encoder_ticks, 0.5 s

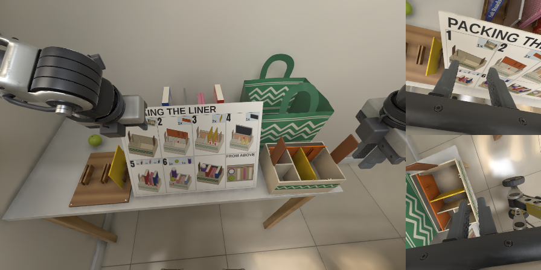R joints 63 81 -57 133 -96 105 142, 307 -341 270, -1 -17 -98, -100 5 0, 15. L joints 118 48 -120 136 -112 72 96, 398 171 275, 47 4 -88, 7 -100 0, 44. Torso joints 457. Base. Head 0 50. Camera 117 0 575, 64 0 -77, 0 -100 0
2761,2966,1395,3557,961,3242,3668,15,3388,2591,683,3592,769,2865,3137,44,457,0,0,2048,2048,2617

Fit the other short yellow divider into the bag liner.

2762,2965,1395,3556,962,3243,3668,15,3315,2748,633,3605,639,2829,3043,44,456,0,0,2048,2047,2616
